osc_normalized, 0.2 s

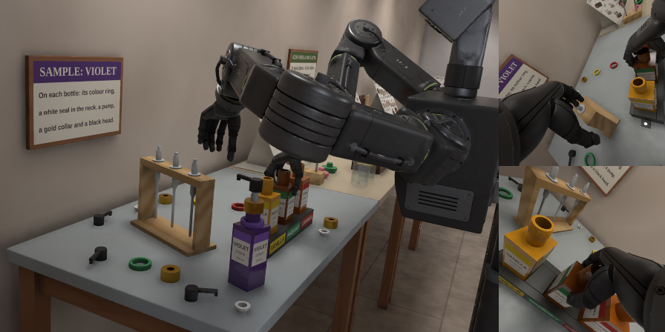R 398 0 918, 1 1 -100, 100 3 1, 45, tips 12 10 104, 17 67 105, 4 67 106, -10 68 102, -23 63 91. L 454 204 1031, 0 -1 -100, -77 63 -1, 62, tips 13 -2 104, 18 -76 105, 3 -76 105, -11 -77 102, -24 -78 91. Base. Camera -18 1077 1249, 41 -88 -24, -89 -44 9

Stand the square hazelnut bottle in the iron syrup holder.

[0.000, 0.000, 0.000, 0.000, 0.000, 0.000, 0.26, 0.000, 0.000, 0.000, 0.000, 0.000, 0.000, 0.000, 0.000, 0.000, 0.000, 0.000, 0.000, 0.000, 0.000, 0.000, 0.000, 0.000, 0.000, 0.000, 0.000, 0.000, -0.65, 0.000, 0.015, 0.000, 0.005, -0.025, 0.000, 0.006, -0.018, 0.000, 0.000, 0.038, 0.000, 0.007, 0.008, 0.001, 0.000, 0.000, 0.000]
